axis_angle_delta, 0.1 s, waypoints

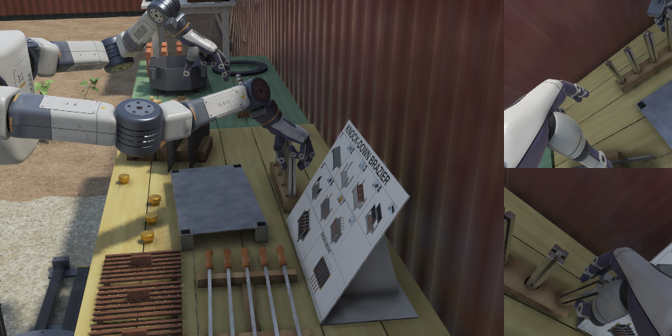R 769 -48 128, 0 -1 -100, 100 -1 0, 27, tips 15 26 124, 23 68 125, 6 68 125, -10 40 66, -21 39 59. L 568 239 291, 0 0 -100, -100 0 0, 96, tips 15 12 123, 24 -105 124, 6 -106 125, -10 -40 66, -21 -39 60. Base. Camera 501 -1454 732, 11 91 -39, 99 -12 -2

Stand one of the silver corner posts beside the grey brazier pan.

right position: 0.0 0.0 -0.7; gripper: 1.7; thumb: 0.0 0.5 0.0; index: 0.0 -0.6 0.0; middle: 0.0 -0.5 0.0; ring: 0.0 0.0 0.0; little: 0.1 0.0 0.0
left position: 0.0 0.0 0.0; thumb: 0.0 0.0 0.0; index: -0.1 0.0 0.0; middle: 0.0 0.0 0.0; ring: 0.0 0.0 0.0; little: 0.0 0.0 0.0
base: 0.0 0.0 0.0
